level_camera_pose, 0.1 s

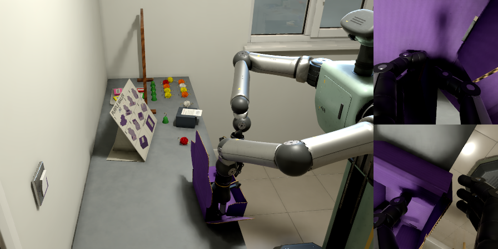R 188 920 1211, -23 95 -19, 77 30 57, 72, tips 0 -49 145, 23 42 146, 0 41 147, -23 42 146. L 127 961 1000, -11 99 1, 47 6 -88, 0, tips 0 -1 141, 23 -23 145, 0 -16 146, -23 -20 146. Base. Camera 981, 1 49 87, 100 -1 0
R547730553477595481577530557072t500500500i500500500m500500500r500500500 L532740500489599501547506412000t500500500i500500500m500500500r500500500 B500500500

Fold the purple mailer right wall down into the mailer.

R546730553479596481572528564068t500505500i500498500m500498500r500498500 L533744499490600499546503411000t500491496i500503502m500517494r500501500
